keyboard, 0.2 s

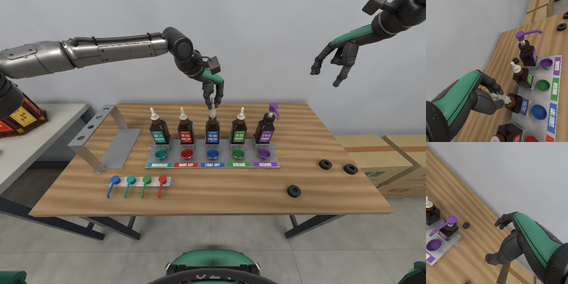R 353 186 451, -1 100 0, -21 0 98, 72, tips 15 3 124, 24 90 126, 6 90 126, -10 40 66, -21 39 59. L 0 285 447, -1 100 -1, -70 -2 -71, 9, tips 15 -33 125, 24 -55 126, 6 -57 125, -10 -42 59, -21 -40 54. Base. Head 0 41. Camera 517, 0 74 68, 100 0 0

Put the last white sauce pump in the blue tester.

L> f19 x9
